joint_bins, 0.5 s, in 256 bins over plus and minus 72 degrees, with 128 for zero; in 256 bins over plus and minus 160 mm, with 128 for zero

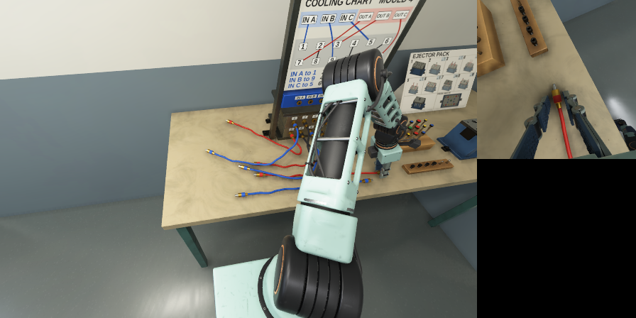R joints 25 60 -38 86 28 27 33, 382 -539 25, -5 -41 -91, -99 14 -1, 30. Torso joints 409. Base. Head -9 50. Camera -4 123 690, 63 -10 -77, -16 -99 0

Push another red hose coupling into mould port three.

128 128 128 128 128 128 128 0 128 128 128 128 128 128
